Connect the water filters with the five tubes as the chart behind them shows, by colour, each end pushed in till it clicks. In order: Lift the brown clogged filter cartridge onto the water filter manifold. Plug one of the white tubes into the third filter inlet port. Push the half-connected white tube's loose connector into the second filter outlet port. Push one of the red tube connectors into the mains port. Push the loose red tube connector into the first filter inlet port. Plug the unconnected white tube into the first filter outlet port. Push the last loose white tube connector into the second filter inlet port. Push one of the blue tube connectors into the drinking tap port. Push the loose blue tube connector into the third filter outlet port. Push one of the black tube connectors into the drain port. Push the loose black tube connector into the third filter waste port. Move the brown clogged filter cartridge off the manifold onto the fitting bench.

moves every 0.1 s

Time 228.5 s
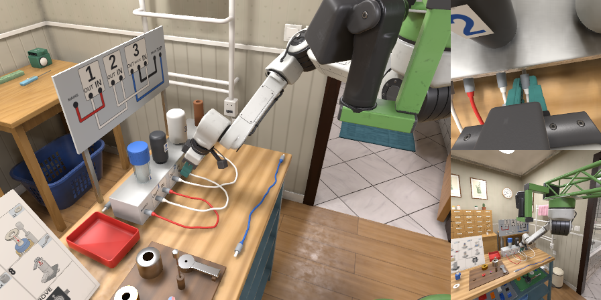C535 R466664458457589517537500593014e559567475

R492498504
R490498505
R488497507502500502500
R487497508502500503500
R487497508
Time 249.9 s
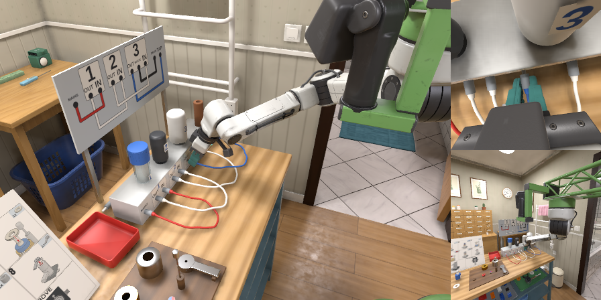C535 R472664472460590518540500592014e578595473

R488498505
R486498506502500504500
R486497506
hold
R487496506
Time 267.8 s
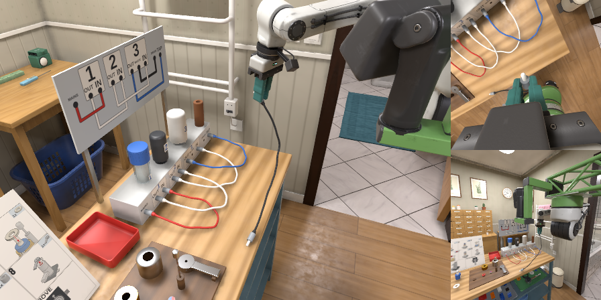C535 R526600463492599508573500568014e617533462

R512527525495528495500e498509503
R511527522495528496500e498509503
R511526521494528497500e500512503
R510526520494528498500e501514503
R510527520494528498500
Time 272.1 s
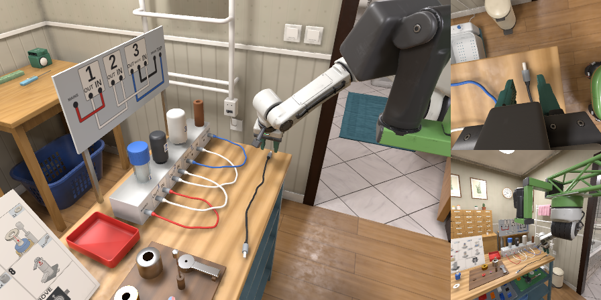C535 R541660487515592537593500463038e608565467

R500498499511499496500e491508500
R500498499506500498500
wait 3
R500500500
hold
R500501500
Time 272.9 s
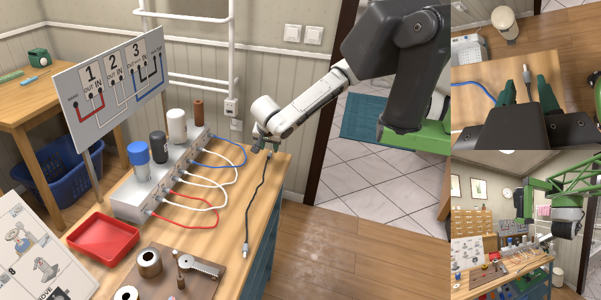C535 R541660487517588544593500463038e606567467

R501501500
hold
hold
hold
R500506500
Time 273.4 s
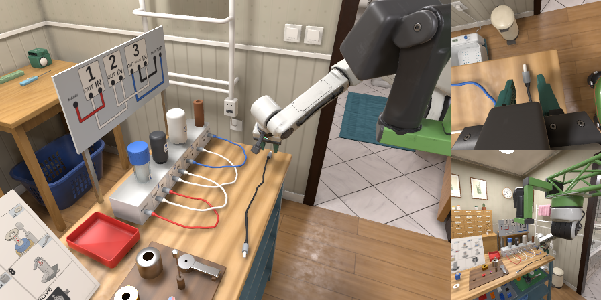C535 R541660487517588544593500463038e606568467

R499513501500501499500
R500519502e499523497
R501520504501500500500e505529495
R502518504
R501512503
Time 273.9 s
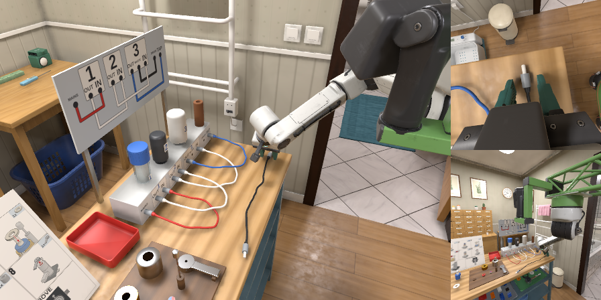C535 R541670488518588544593500463038e606578465

R501506502
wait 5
R500499500
hold
hold
hold
R500499500500500500462
hold
hold
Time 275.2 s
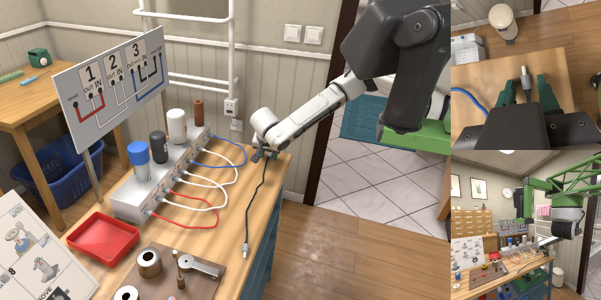C535 R541670488518588544593500463038e606579465

hold
hold
hold
hold
hold
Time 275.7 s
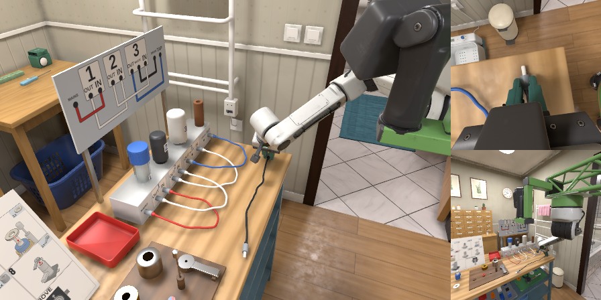C535 R541670488518588544593500463014e606579465

R499496500
R498490500
R489482502500499500500
R475477505500497500500
R458478509499496500500e466488503
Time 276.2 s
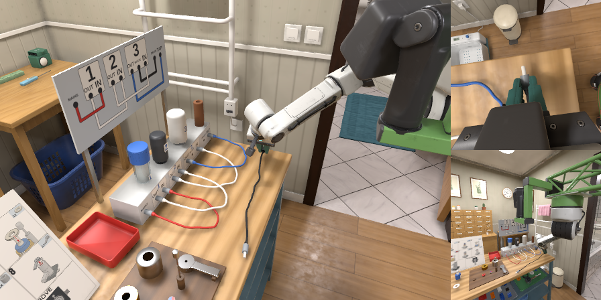C535 R534663490517588544594500465014e604576466

R446485511499495500500e455493500
R439489512500492500500e449496497
R437490512500489500500e450497494
R441491513500484501500e460498493
R450493512500478501500e472496495
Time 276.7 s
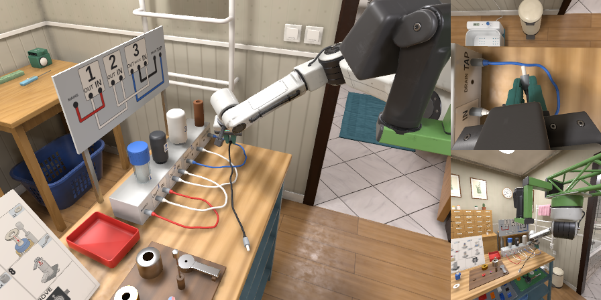C535 R503657497508589546599499485014e579573464

R464496510500473501500e489495498
R478498507500471500500e502495502
R489499504500471500500e514494504
R496502502500471501500e519495506
R499501502500471501500e523493505
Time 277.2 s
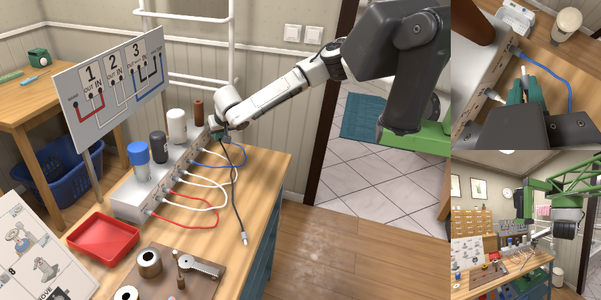C535 R494657500483588544593500536014e580570465

R500502501500471500500
R500502501500471500500
R501502501500471500500e515489503
R501501501500472500500
R500501500500472500500
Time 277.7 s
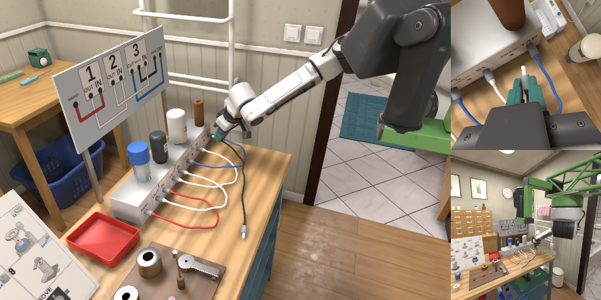C535 R494658500464588530563499578014e589566466

R497504501500474500500e503498501
R493507503500478500500e496506500
R489509504499485500500e492512498
R488508504500492500500e491513497
R492506503e492510498
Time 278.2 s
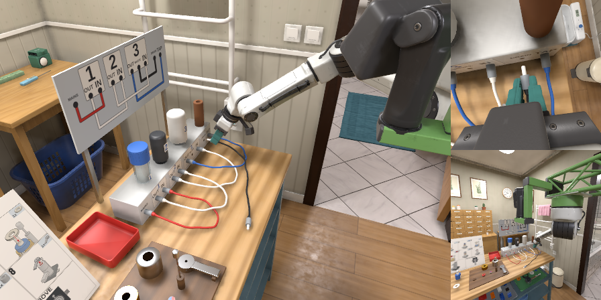C535 R490662501457588518538500592014e587568466

Re497506499
hold
R500499500
hold
hold
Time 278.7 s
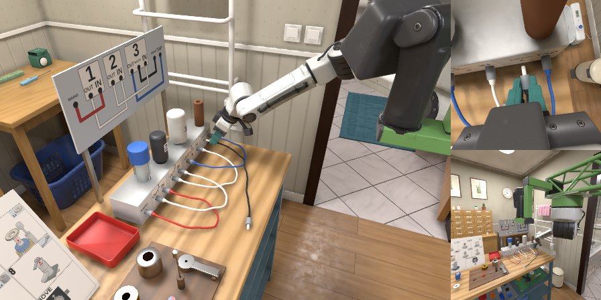C535 R489663502457588518539500592014e586570466

R497500501
R494501502
R493502502
R494502503
R493500503
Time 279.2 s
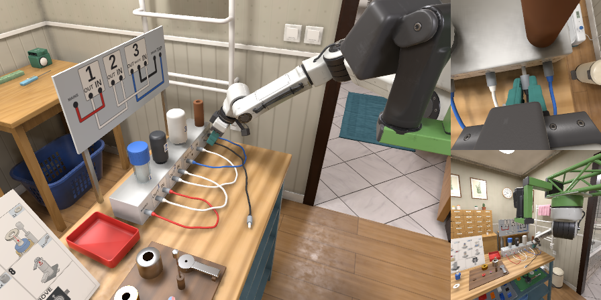C535 R487664503457588518539500592014e583571465

R492499503500500501500
R494499502
R496498501
hold
hold
R495498501500499500500
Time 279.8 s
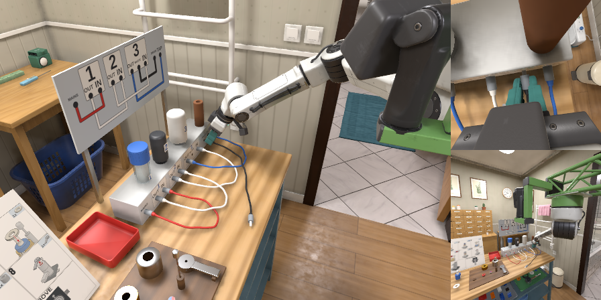C535 R485664504457588518539500592014e581571465

R492497502500499499500
R489497503500499500500
R487496503501499502500
R486496504
R487496503502499504500
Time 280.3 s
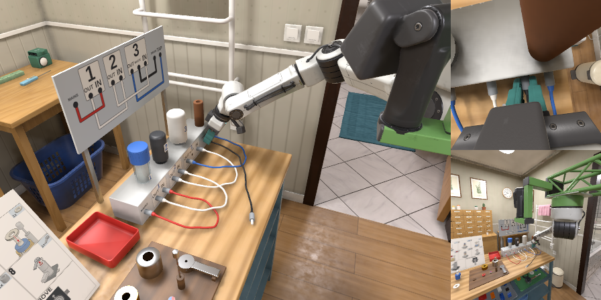C535 R483663505459590517538500592014e577571464

hold
hold
R488496503
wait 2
R494497501501499502500e497497500
R499498500500500500500
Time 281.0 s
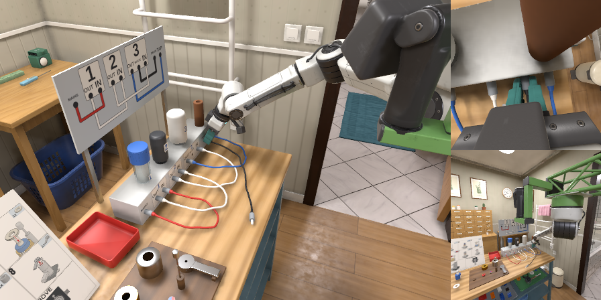C535 R483663505459590517538500592014e577571464

R500498499
R500499499500499500500
hold
hold
R499499499499500500524
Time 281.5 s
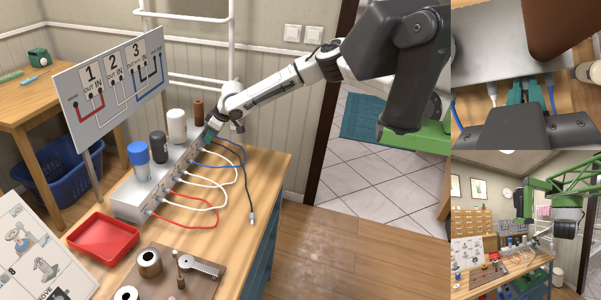C535 R483663505460590517538499592014e577570464

hold
R500499499
hold
hold
hold
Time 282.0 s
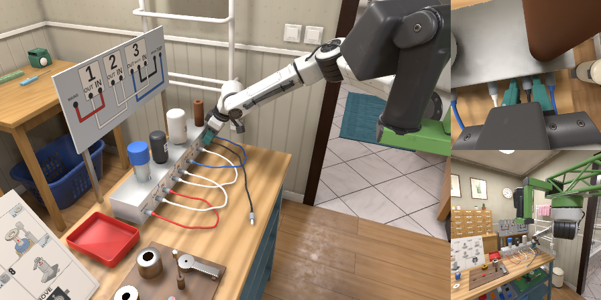C535 R483663504460590517538500592029e577570464

hold
hold
R501498500
R503493498500499500500
R506486494501497500500
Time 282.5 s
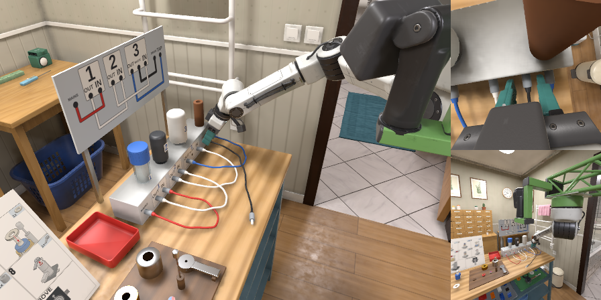C535 R484661504460590516537500593038e578569464

R512482482500490500500
R516483468500482500500e527478506
R518490458500475500500e527482505
R517497453500471500500e521486504
R517502450499470500500
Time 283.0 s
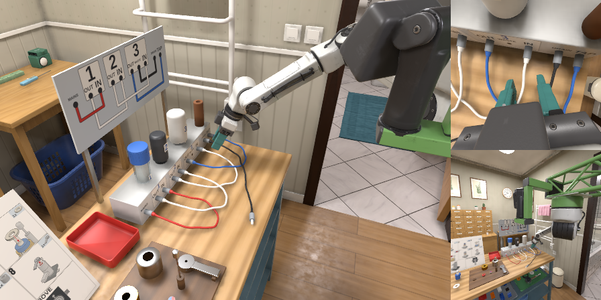C535 R492656485456590500499499600038e589561467

R518501450499469500500
R518500451499469500500
R518502451499469500500e511498501
R518502450499469500500e507499501
R519502451500470500500e504501500
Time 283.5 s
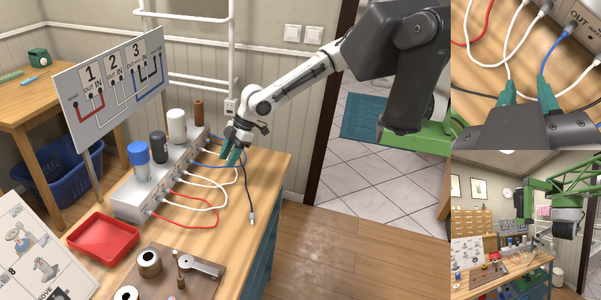C535 R501657459462590477447500585038e596559467

R519503451500470500500e503505500
R519503452499470500500e500504500
R519504453499470499500
R519503453500469499500
R520503453500469500500
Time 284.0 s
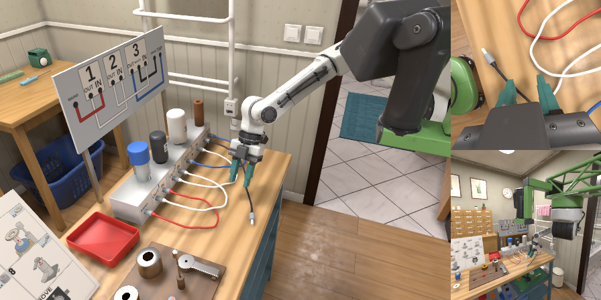C535 R511659434481590461410500544038e596561467

R520503455499471500500e488503499
R518503461499475500500e486499499
R514502468500479499500e486500499
R510502477500485500500e490502499
R506501486500490500500
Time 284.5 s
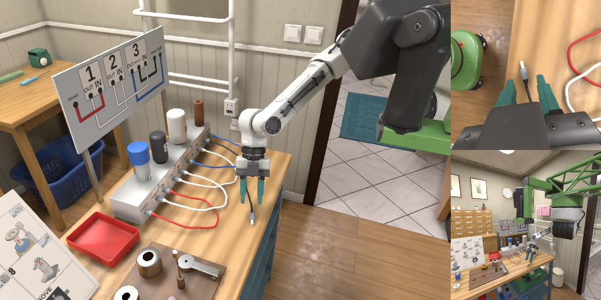C535 R519660417497590456400500508038e590562467

R503500494
hold
hold
hold
R500506499
R501513499
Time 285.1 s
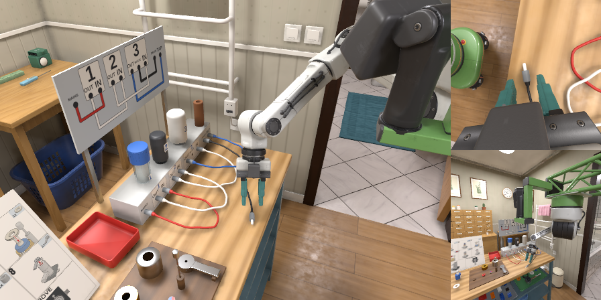C535 R519661416498590456400500505038e589563467

R501519497
R500521496
R500519496
R500513496
R500506498
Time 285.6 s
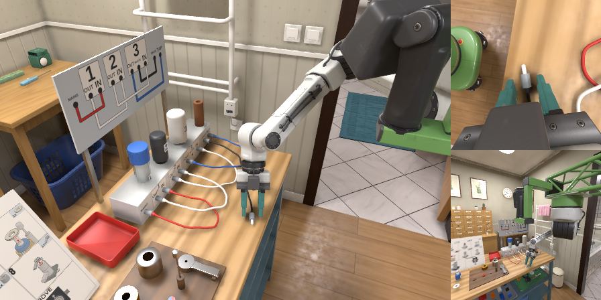C535 R519670414498590456400500505038e587570466

hold
hold
hold
R500500500499501500462
hold
R500500500500500500500
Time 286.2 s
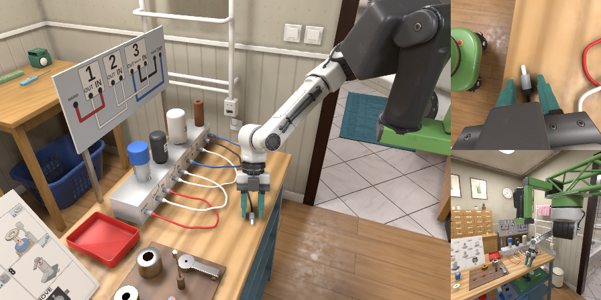C535 R519671414498589455400500506038e588571466

hold
hold
hold
hold
hold
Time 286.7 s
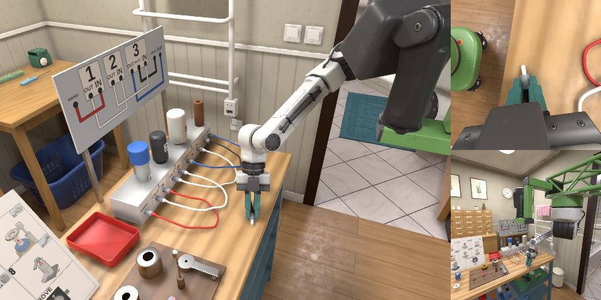C535 R519671414498589455400500506014e587570466

R500496500e500494501
R499490501500501500500e500491501
R496484506500506500500e506489502
R491481515500514500500e513487503
R486483522500521500500e513490502
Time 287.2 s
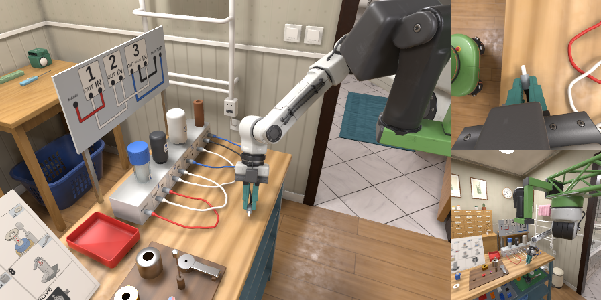C535 R516664418492589456402500519014e590566467

R483489527500525500500e514492502
R481494530500527500500
R481497531500528500500
R481496531501528500500
R482497531501528500500
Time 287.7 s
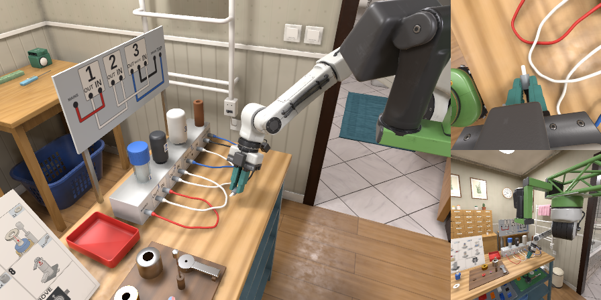C535 R507661434473590466423501563014e595564467

R481497532501528501500e505502500
R482497532500528501500e506503500
R482497531500528500500
R483497532500528500500
R483497532501528500500
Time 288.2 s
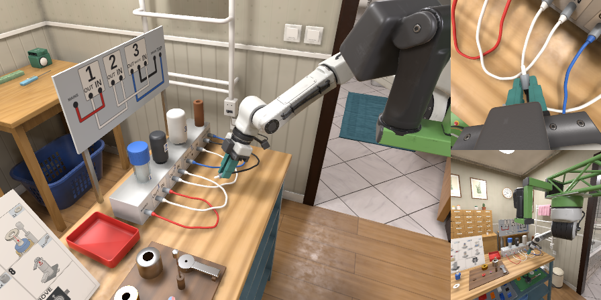C535 R497660451459590484463500593014e598567467

R483498533501529500500
R483499533500529500500
R484499532500528500500e494517497
R485499532500528500500e490515497
R485499532500528499500
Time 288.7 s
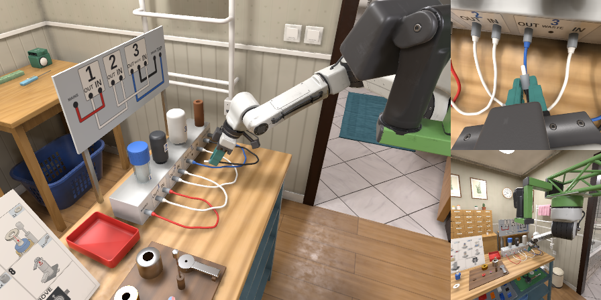C535 R489660468457590506514500599014e596576466

R483501529500525500500
R480505525501520500500
R481508519501513500500
R486508512
R492505506500502500500
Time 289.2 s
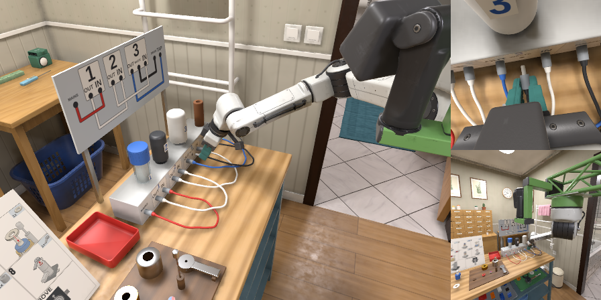C535 R481663479460590517539500592014e586583463

hold
hold
hold
R497500501
R495500502
R494501502
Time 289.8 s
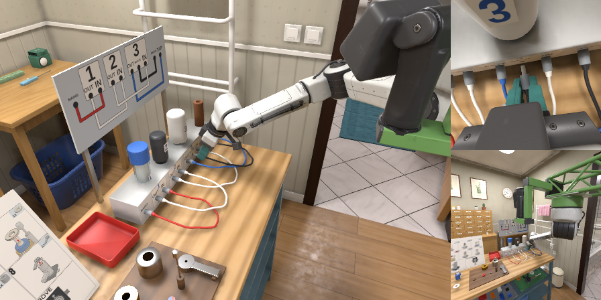C535 R479663479460590517539500592014e584584463

R494502503
R492501503e492499498
R492499503501500501500e492497499
R493498502
hold
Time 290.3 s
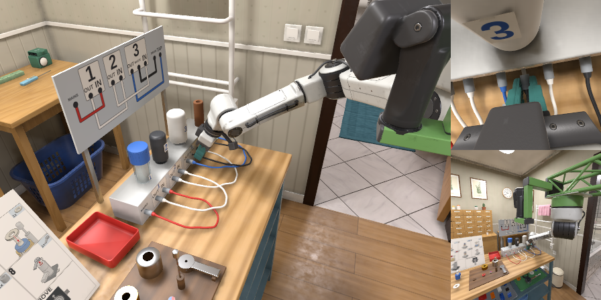C535 R476664480461590517539500592014e580583462

hold
R494498502
R492498503
R489498504
R488497504501499503500
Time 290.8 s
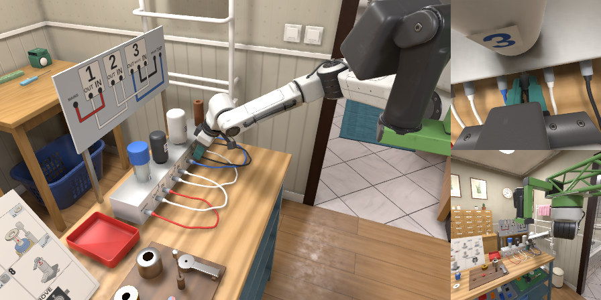C535 R475664481461591517539500592014e579583462

R486497505
R486497505
hold
hold
hold
R495498502501500502500
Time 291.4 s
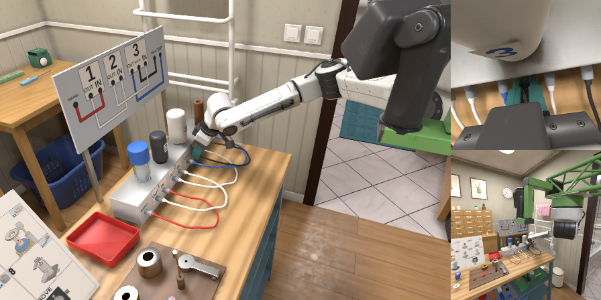C535 R474664481461591516539500592014e577583461

R499499500500500501500
R500499500500500500500
hold
hold
R500499500500500500524
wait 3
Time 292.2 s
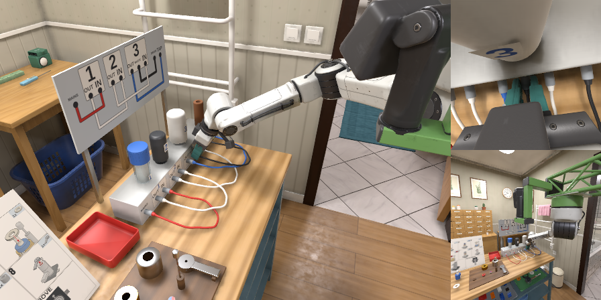C535 R474664482461591517539500592022e577583461

hold
hold
R500499499
R501496499
R502492499
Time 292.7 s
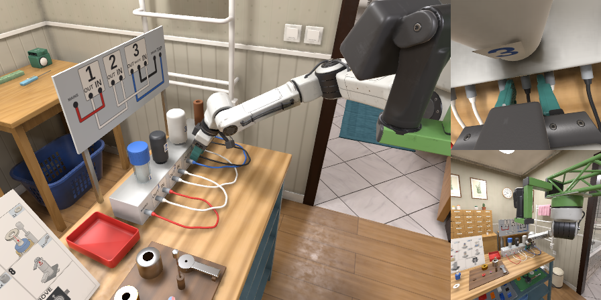C535 R474663481461591517539500592038e578583462

R504485499
R506479497e507484506
R506479497e509486505
R505484498e506489504
R502491499
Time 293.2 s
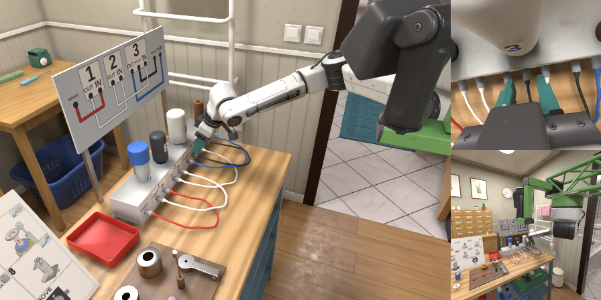C535 R477654480461591517539500592038e582577464

hold
hold
hold
R502494503500500500520
R504485507500500501500
R508471514
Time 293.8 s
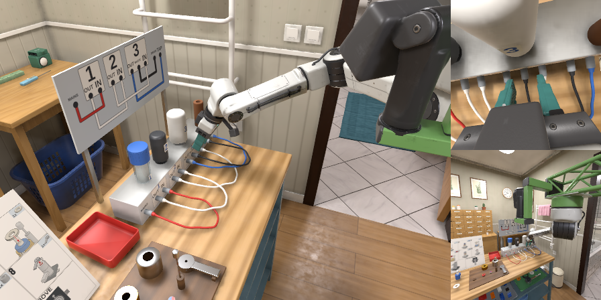C535 R477651482461591517539500592038e583575465

R510459520500500502500
R512451527501500502500e516468506
R511448533501500502500e516468504
R507453541501500503500e507473503
R503464546501500503500
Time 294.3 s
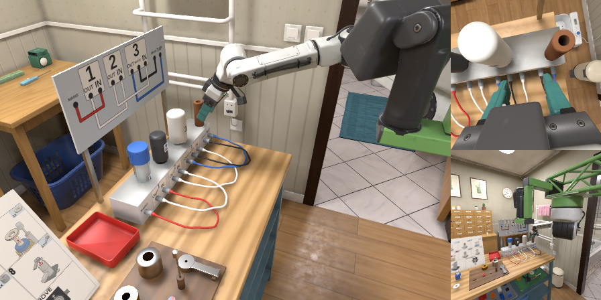C535 R483627497457589518539500592058e590561467

R497481545501500503500
R492497539501500502500
R492507527
R496508515501500501500
R499505507
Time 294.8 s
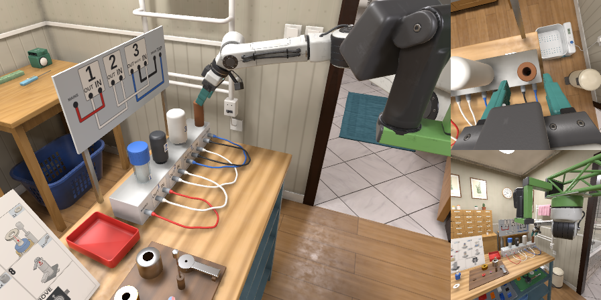C535 R480625514454587519538500592058e584563466

hold
hold
hold
hold
R498504500
R495509501
